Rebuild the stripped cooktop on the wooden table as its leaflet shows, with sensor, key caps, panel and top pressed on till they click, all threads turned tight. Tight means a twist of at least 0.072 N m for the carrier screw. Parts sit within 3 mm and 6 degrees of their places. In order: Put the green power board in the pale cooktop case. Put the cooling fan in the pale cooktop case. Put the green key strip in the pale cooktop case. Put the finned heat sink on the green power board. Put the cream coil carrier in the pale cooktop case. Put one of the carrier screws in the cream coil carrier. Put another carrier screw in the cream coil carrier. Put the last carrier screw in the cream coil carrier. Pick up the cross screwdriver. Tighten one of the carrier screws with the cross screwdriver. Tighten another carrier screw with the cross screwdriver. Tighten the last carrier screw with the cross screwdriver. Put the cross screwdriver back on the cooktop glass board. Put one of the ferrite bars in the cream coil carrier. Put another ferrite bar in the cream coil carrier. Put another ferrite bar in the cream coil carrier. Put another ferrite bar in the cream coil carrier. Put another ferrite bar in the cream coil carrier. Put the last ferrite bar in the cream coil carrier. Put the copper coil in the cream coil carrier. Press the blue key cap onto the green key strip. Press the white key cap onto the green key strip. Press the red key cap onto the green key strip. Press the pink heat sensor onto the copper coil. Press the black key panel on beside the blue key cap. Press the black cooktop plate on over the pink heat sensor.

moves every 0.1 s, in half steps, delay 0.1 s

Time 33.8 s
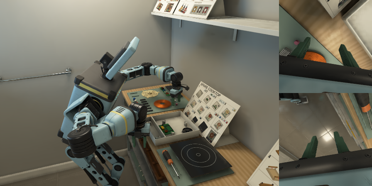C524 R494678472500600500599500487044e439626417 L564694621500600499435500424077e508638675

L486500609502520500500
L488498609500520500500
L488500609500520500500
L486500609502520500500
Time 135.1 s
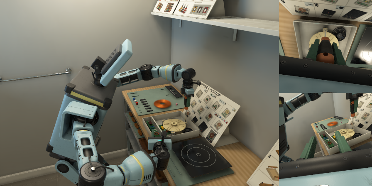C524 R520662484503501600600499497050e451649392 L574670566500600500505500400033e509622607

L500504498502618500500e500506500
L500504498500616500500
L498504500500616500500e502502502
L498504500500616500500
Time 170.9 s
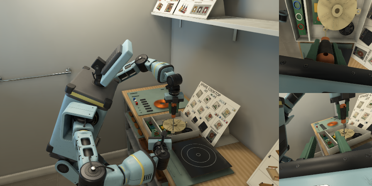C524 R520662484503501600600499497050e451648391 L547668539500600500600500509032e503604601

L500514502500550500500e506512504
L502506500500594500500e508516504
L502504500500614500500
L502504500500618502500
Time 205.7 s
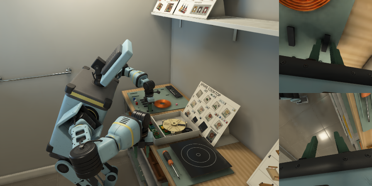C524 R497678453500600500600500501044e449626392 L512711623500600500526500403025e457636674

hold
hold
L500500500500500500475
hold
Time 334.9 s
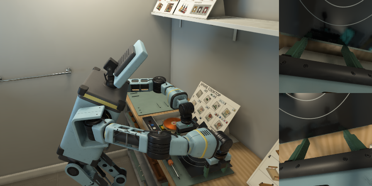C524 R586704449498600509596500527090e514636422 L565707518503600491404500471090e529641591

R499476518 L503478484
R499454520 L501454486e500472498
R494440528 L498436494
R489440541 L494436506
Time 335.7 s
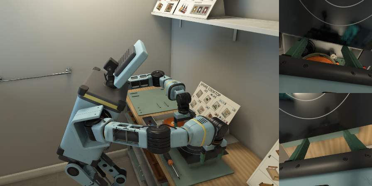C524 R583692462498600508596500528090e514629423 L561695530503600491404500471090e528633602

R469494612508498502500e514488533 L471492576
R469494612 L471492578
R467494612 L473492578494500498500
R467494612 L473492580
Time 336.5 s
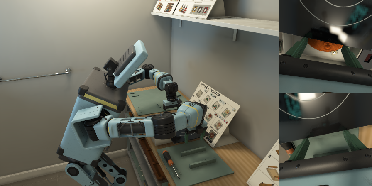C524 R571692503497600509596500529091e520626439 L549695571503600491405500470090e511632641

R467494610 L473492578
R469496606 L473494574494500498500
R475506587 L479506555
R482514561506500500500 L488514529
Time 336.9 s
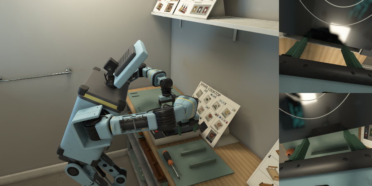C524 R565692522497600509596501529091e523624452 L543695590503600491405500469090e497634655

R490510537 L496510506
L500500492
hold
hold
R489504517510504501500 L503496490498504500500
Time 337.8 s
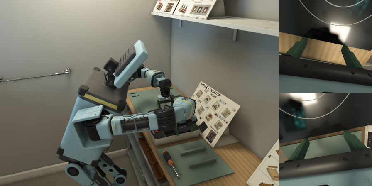C524 R563697526497599511596500528091e524627455 L542699595502600493404500471090e492636658

R495496516484502495500 L501496488516500505500
R497496516480502493500 L503496488522502505500
R495496514480502493500 L503498486520502507500e542484463
R495498514490502495500 L503500486510502503500e526484476
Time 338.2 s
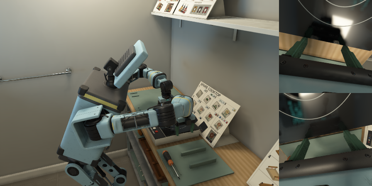C524 R563698526501600498596500528091e524625462 L541699595498600507404500471090e499634654

R495502518 L501502488500502500500e511496489
R493504516 L501502486
R493506516 L501504486
R493510516 L501510486
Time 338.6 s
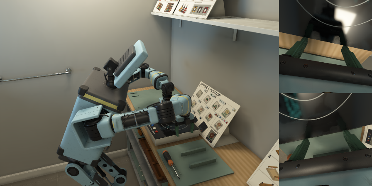C524 R563699526503600491596499528090e524624466 L542700595496599514404500471090e502633651

R493514516 L501514488
R493516516504502502500 L501516486
R493518516 L501518486
hold
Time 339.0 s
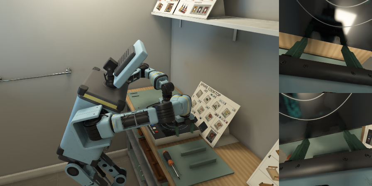C524 R563699526503600491596500528090e524625466 L542700595497599513404501471090e502633651

hold
hold
R493510518 L501512486
R493506518 L501508486
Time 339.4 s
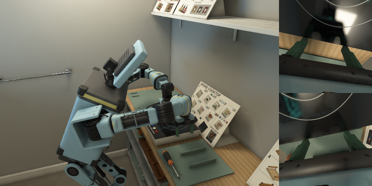C524 R563700526503600491596500528090e524625466 L542701595497599513404501471090e502633651

R493502518 L501502486
R495498516 L501498486
R495494516 L501496486
R495492516 L501494486
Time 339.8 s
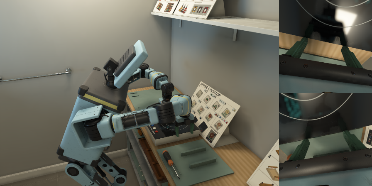C524 R563700526503600490596500528090e524625466 L542701595497599514404501471090e502633651

R495490516 L501492486
R495488516 L501490486
hold
hold
R493490516
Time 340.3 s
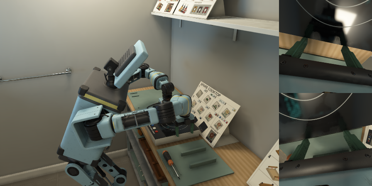C524 R563699526503599490596500528091e524625466 L542701595496599514404500471090e502633651

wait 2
R493496514 L501496488
R495500512 L501500490
R496500504 L498500498
R498496496 L496496506
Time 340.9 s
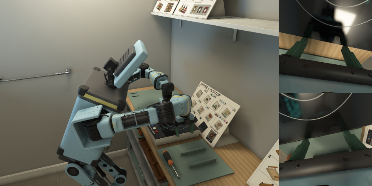C524 R563699526503600491596499528090e524625466 L542701595496599513404500471090e502633651

R501476490 L493476514
R501452484e493468482 L491450515
R489436481 L481434511
R477430477 L467432508
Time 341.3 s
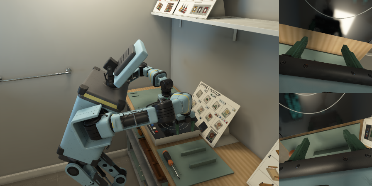C524 R563692524503600493596499527090e523622463 L540693597497599511404500472090e498632654

R462434464 L449434509
R453436455 L435436510
R447438451 L429438512
R447440453 L429440512
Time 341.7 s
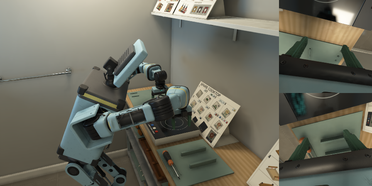C524 R554677515503600493596499527090e519611452 L528678599497599511404500472090e491627658

R454448459e467460450 L439450510
R466460468 L453462509e471486510
R481478483 L476478507
L494492502
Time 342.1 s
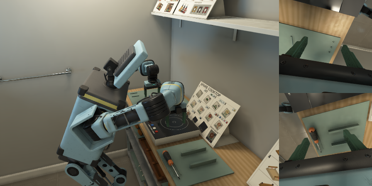C524 R545667507503600493596499527090e513603441 L516668601497599511404501472090e483625663

L500502500
R502502500
hold
hold
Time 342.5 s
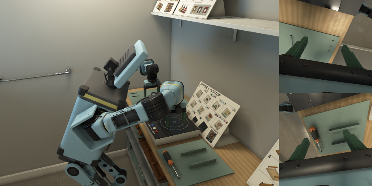C524 R545667507503600492596499527090e512603440 L516668601497599511404500472090e482624663

hold
hold
hold
hold
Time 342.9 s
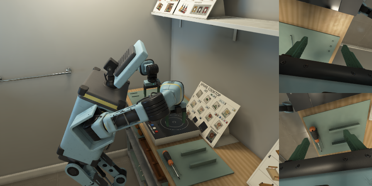C524 R545667507503600492596499527090e512603440 L516668601497599511404500472090e482624663

hold
hold
hold
hold
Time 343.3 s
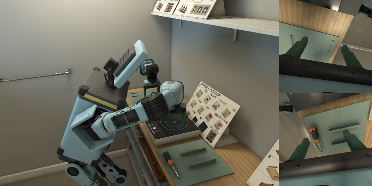C524 R545667507503600492596499527090e512603440 L516668601497599511404500472090e482624663

done
